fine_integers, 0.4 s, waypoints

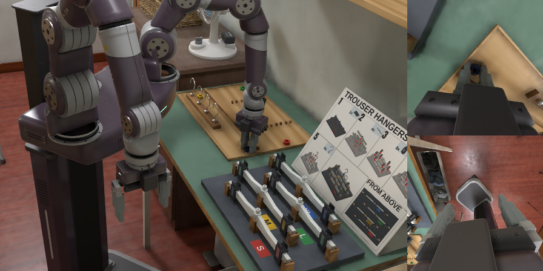R 311 -278 211, 0 0 -100, -52 -85 0, 94. L 321 340 24, 0 -1 -100, -99 15 0, 21. Base. Camera 780 -980 931, -36 76 -53, 89 46 6
31052,-27788,21128,-30225,8522,74,9400,32082,33953,2412,20416,-23862,93,2131,0,0,0

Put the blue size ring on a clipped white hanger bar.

31055,-27762,21135,-30221,8520,72,9400,32308,33607,4831,20620,-23670,88,32,-16,10,1
